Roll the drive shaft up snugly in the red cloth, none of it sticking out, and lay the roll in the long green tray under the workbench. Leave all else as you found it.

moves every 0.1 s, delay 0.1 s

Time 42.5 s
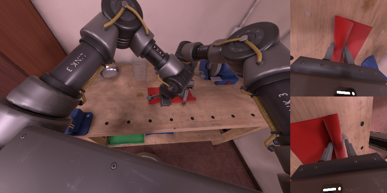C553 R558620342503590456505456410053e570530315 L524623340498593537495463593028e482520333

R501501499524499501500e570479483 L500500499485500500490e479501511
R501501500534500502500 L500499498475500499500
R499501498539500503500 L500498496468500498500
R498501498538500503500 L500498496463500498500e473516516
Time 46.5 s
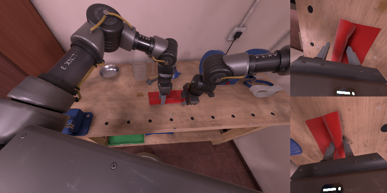C553 R558623339499599517506517402029e606524303 L524621337500599488494512599054e468525340

R501500495458500497500 L500502498539501501500e534479479
R500500495459500498500 L501503500533501501489
R499500496466500498500 L501504501522500501500
R498499498476500499514 L500505501513500501460
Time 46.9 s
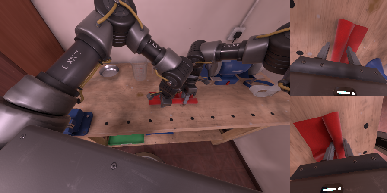C553 R558622337502593464505464407029e583528313 L524622336498594533495467594043e481519332

R498498499487500499508 L499504501506500500460
R498497500495500500513 L500504500502500500490
R499495502501500500500 L500504499500500501490
R500494503505500501517 L500504499498500501490
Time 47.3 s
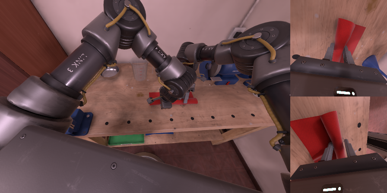C553 R558621337503589454505454411042e574530315 L524623336498592538495461592028e485520331

R501497501515499501500 L500503499491500500490
R501500500526499501500e565482480 L500502498483500499500
R501501499536500502500 L500501497472500499500
R499501498540500503500 L500500496464500498500
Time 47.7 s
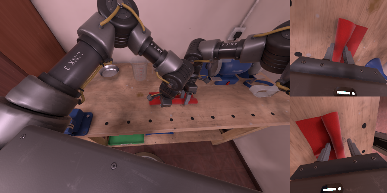C553 R558621337502599485506485401054e596524308 L524622336498598519494481598028e476521336

R498502499539500503500 L500500496459500498500e467521520
R498503500535500503489 L500500496458500497500e481526514
R499504500525500502500 L500501497464500497500e494525508
R500504500514500501500 L501501497473500498500
